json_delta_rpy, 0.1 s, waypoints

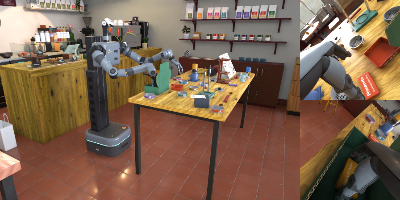R 613 -1 35, 0 0 -100, 1 100 0, 95, tips 17 -9 123, 29 102 125, 6 103 125, -18 102 121. L 716 284 151, 1 0 -100, -99 12 -1, 96, tips 17 13 122, 29 -102 125, 6 -107 124, -18 -107 121. Base. Camera 1518 -1899 615, -43 85 -32, 89 45 0

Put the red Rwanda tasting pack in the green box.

{"right": {"position": {"x": 0.0, "y": 0.0, "z": 40.0}, "grip": 1.00, "thumb": {"thumb_x": 0.2, "thumb_y": -0.8, "thumb_z": -0.6}, "index": {"index_x": 0.3, "index_y": -0.6, "index_z": 0.2}, "middle": {"middle_x": 0.0, "middle_y": 0.2, "middle_z": 0.0}, "ring": {"ring_x": -0.4, "ring_y": 0.2, "ring_z": 0.0}}, "left": {"position": {"x": 0.0, "y": 0.0, "z": -60.0}, "thumb": {"thumb_x": 0.1, "thumb_y": 0.0, "thumb_z": 0.1}, "index": {"index_x": 0.8, "index_y": -4.0, "index_z": -1.6}, "middle": {"middle_x": 0.0, "middle_y": 0.2, "middle_z": -0.1}, "ring": {"ring_x": 0.5, "ring_y": 0.0, "ring_z": 0.0}}}
